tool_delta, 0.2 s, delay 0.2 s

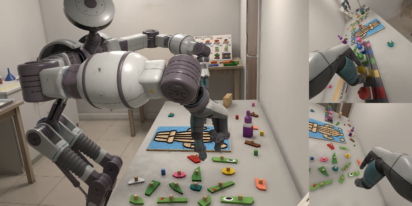R 124 364 733, 0 100 0, 76 -1 64, 25, tips 21 26 154, 23 89 155, 9 54 93. L 246 458 1676, 0 100 1, -2 -1 100, 21, tips 21 -29 153, 23 -87 155, 9 -54 93. Base. Camera 557, -2 29 96, 100 8 0

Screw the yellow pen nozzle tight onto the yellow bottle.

R499500500t500500500i501500500m500500500 L501500500502500436499t500500500i499500500m500500500 B500500500
